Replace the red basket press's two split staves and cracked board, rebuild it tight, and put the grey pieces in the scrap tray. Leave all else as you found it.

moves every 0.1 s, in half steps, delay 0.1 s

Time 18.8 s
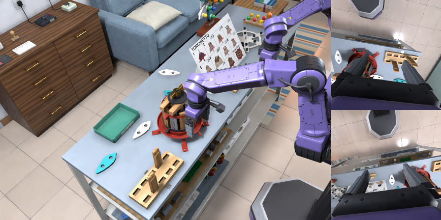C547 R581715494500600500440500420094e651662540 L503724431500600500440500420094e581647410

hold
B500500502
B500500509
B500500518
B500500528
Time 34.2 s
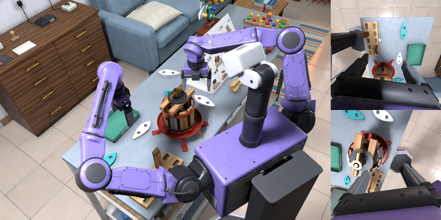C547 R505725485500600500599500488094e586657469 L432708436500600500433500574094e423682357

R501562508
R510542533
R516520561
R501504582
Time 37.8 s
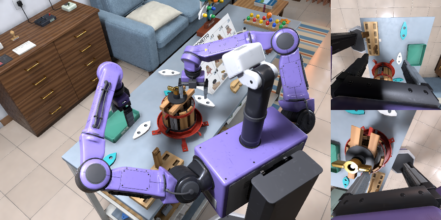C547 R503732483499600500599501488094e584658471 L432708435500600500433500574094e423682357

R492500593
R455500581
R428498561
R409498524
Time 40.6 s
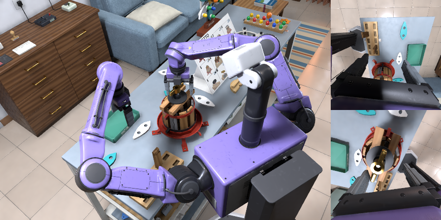C547 R489731484500600500599500488094e572661470 L432708436500600500433500574094e423682357

R490502529
R454504563
R442506570
R457506553 L498502502
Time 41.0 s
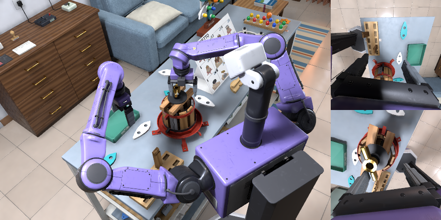C547 R488731488500600499599500488094e567664470 L432708436500600500433500574094e423682357

hold
hold
R500498500
hold
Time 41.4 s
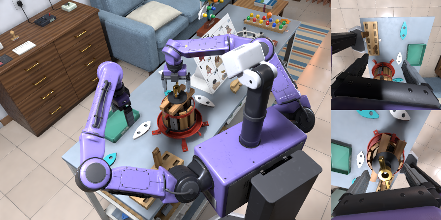C547 R484731493500600499599500488094e564666471 L432708436500600500433500574094e423682357

L498500500
hold
hold
R502500500
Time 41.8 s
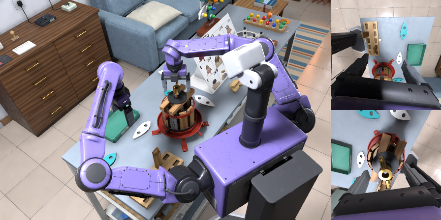C547 R483731493500600499599500488094e564666471 L432708436500600500433500574094e423682357

hold
hold
hold
R500500500500500500460
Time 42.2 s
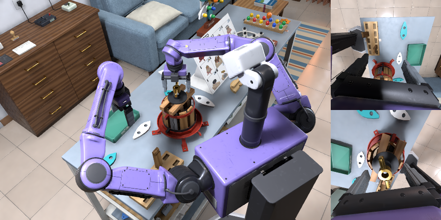C547 R483731493500600500599500488094e564666471 L432708436500600500433500574094e423682357

R500500500500500500460
R502500500500500500460
R500500500500500500460
R500500500500500500460
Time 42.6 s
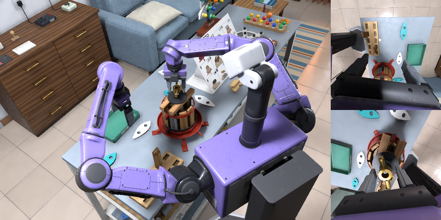C547 R483731493500600500599500488040e564667471 L432708436500600500433500574094e423682357

R504498500500500500466
hold
hold
R504498500500474500500
R504496500500430500500
